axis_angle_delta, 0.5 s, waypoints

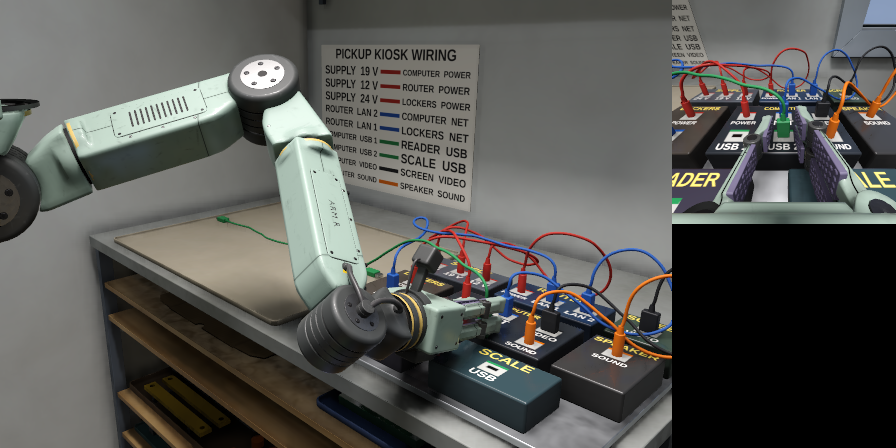R 660 -422 877, 98 0 -22, 0 -100 0, 27. Base. Camera 36 -839 1207, 65 71 -28, 74 -67 -1

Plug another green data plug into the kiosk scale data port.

position: -2.5 0.3 3.0; rotation: 0.01 0.99 -0.13 10.8
base: 0.0 0.0 0.0
